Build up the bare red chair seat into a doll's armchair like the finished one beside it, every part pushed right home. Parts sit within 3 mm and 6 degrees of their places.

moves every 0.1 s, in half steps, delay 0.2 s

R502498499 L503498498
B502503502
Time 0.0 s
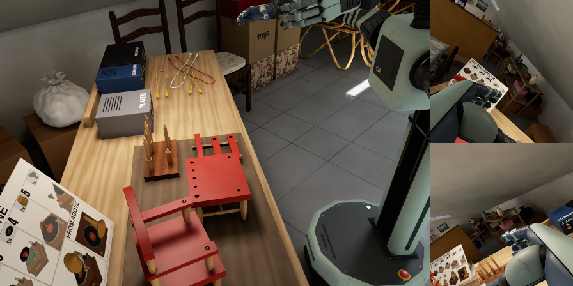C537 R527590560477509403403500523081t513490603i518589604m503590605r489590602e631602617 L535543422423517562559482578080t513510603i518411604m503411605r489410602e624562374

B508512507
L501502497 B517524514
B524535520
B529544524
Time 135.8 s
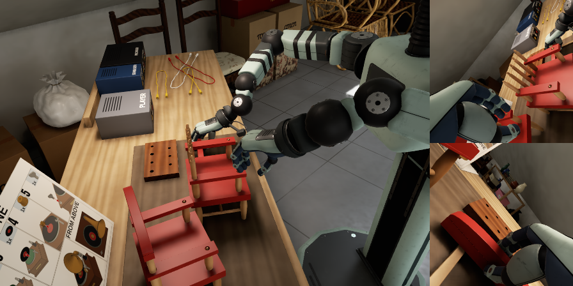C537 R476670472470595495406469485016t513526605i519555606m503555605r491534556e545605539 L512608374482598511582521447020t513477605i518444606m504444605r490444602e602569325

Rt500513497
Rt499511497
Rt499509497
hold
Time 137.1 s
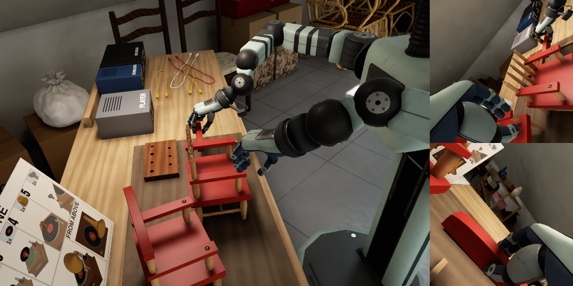C537 R477648471470595495406469485015t513527605i518554606m503554605r491534556e544597539 L512608374482598511582521447020t513477605i518444606m504444605r490444602e602569325

R519404455501498494500e479434447
R523410441501498494500e484414437
R527422429503498493500e492404425
R527432418502498492500e500400413
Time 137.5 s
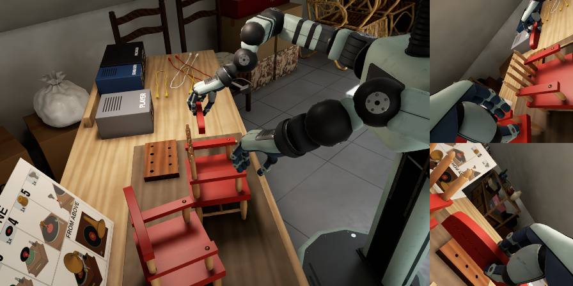C537 R480627462473596495405472484015t513527605i518554606m503554605r491534556e541585532 L512608374482598511582521447020t513477605i518444606m504444605r490444602e602569325

R520442410502498492500e508406403
R509448405502498492500e515416395
R496460402504498491500e511442388
R480470399503498489500e504474385
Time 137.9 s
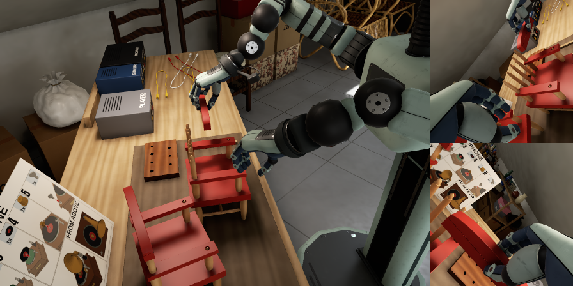C537 R484613445478597497404477483015t513527605i518554606m503554605r491534556e541565514 L512608374482598511582521447020t513477605i518444606m504444605r490444602e602569325

R470484401501498490500
R466498406499498491500
R470512429501498494500
R482520455501498497500
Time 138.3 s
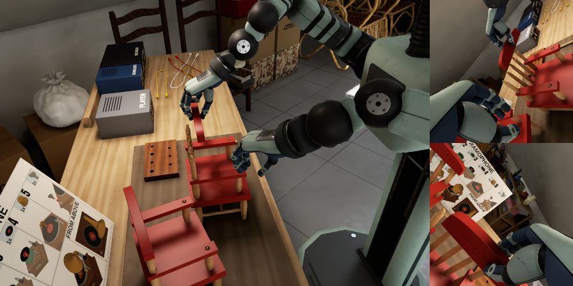C537 R479608424485599498403485481015t513527605i518554606m503554605r491534556e542557490 L512608374482598511582521447020t513477605i518444606m504444605r490444602e602569325

R491514482499500498500
hold
hold
hold
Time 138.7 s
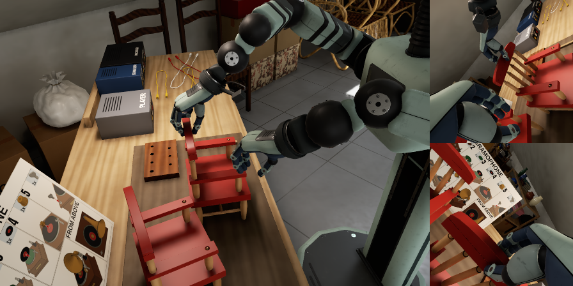C537 R475611415488599499403488480015t513527605i518554606m503554605r491534556e542561476 L512608374482598511582521447020t513477605i518444606m504444605r490444602e602569325

hold
R503498501
R504498502499500506500
R504498507496502517500
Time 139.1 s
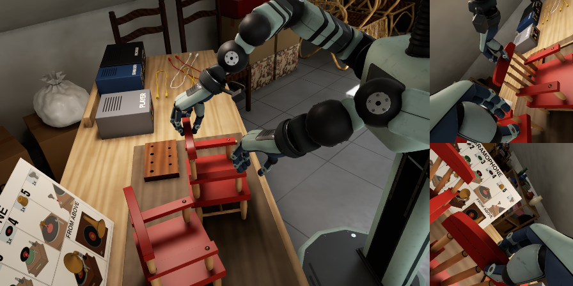C537 R475611415487599498403487480015t513527605i518554606m503554605r491534556e542561476 L512608374482598511582521447020t513477605i518444606m504444605r490444602e602569326

R505502509494502518500
R506506506
R502510503499500503500
R501510502
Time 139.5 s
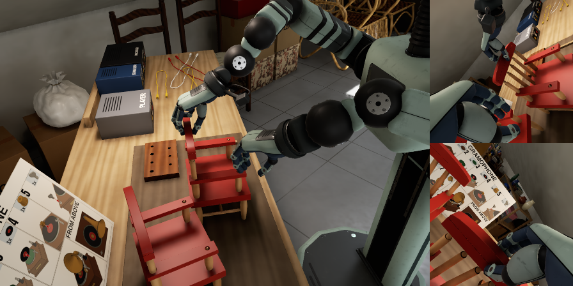C537 R476612415479598496404478482015t513527605i518554606m503554605r491534556e542560480 L512608374482598511582521447020t513477605i518444606m504444605r490444602e602569325

R503510501
R504510502
R502510503
R502508503
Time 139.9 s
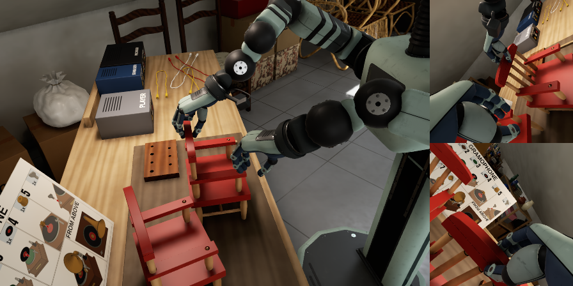C537 R475614415478598496404478481015t513527605i518554606m503554605r491534556e541561480 L512608374482598511582521447020t513477605i518444606m504444605r490444602e602569325

hold
R502500503
hold
hold
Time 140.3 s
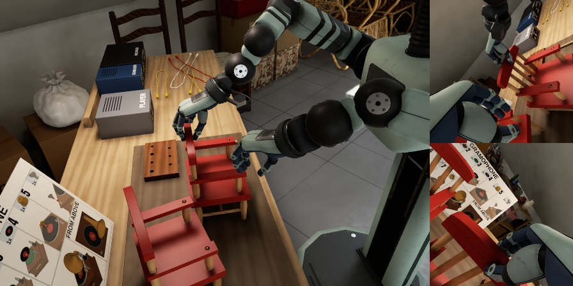C537 R475616415478598496404478481015t513527605i518554606m503554605r491534556e541562480 L512608374482598511582521447020t513477605i518444606m504444605r490444602e602569325

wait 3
R501498506
hold
R502498503
hold
Rt499502499i500497499m500497499
Rt500501500i500499500m500499500
Rt500501500i500501500m500501500
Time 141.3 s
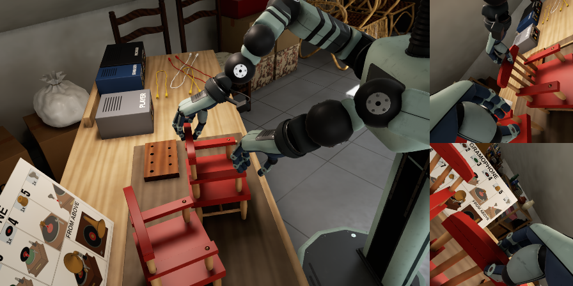C537 R475616415478598496404478481015t513527605i518554606m503554605r491534556e541562480 L512608374482598511582521447020t513477605i518444606m504444605r490444602e602569325

Rt500501500
Rt500500499i500502500m500502500
Rt500499500
Rt500497500i500504500m500503500
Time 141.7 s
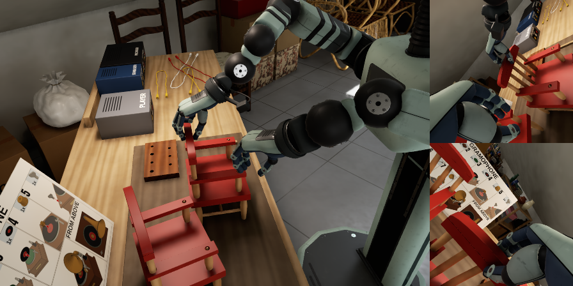C537 R475616415478598496404478481017t512525606i518555606m503555606r491534556e541562480 L512608374482598511582521447020t513477605i518444606m504444605r490444602e602569325

Rt500494500i500504500m501505500
Rt500496499i501502499m501503499
Rm502501500
Rt500500499i501499500m502499500
Ri501499500
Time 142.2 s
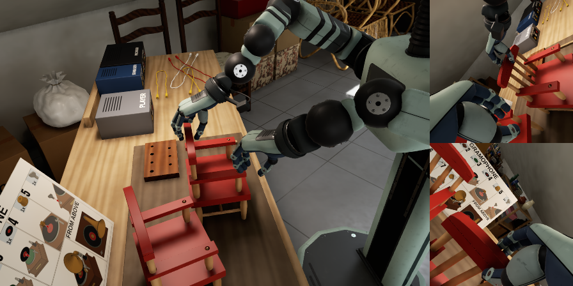C537 R475616415478598496404478481026t512521605i518559606m503559605r491534556e541562480 L512608374482598511582521447020t513477605i518444606m504444605r490444602e602569325

hold
Rm500499500
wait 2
R507478507499492503500t500498500i500503500m500502500 L513490499t500502500i500498500m500498500r500498500
R510458513496484505500t500494500i500506500m500506500 L525482494t500506500i500495500m500495500r500495500
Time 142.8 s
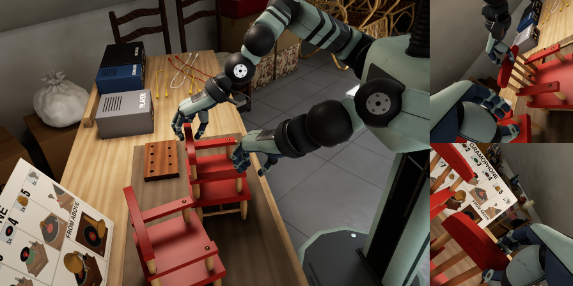C537 R475616415478598496404478481024t512521604i520558605m505558605r491534556e541562480 L512608374482598511582521447020t513477605i518444606m504444605r490444602e602569325

R515452517495476508500t500491500i500509500m500509500 L534476493t500509500i500491500m500491500r500492500
R519458523495470510500t500489500i500511500m500511500 L535476492t500511500i500489500m500489500r500490500
R528460534496466512500t500489500i500511500m500511500e501498593 L532476492t500511500i500489500m500489500r500489500
R538460547495466510500t500488500i500511500m500512500 L530478491t500508500m500492500
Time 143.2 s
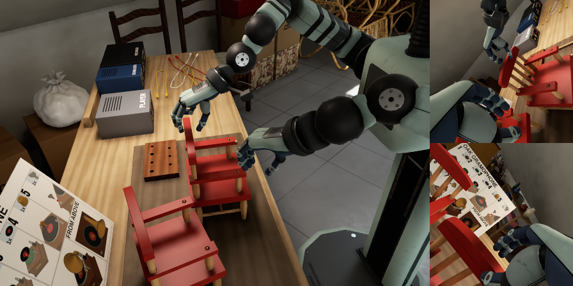C537 R477610417476597493407475472034t512516604i520563605m505563605r491534556e542559488 L516605372482598512582521447029t513482605i518440606m503440605r490439602e606569324

R549462557495474508500m500508500 L528478492r500495500
R558462563497482507500 L526480493
R560464564498490504500 L518486496
R557468561498494501500
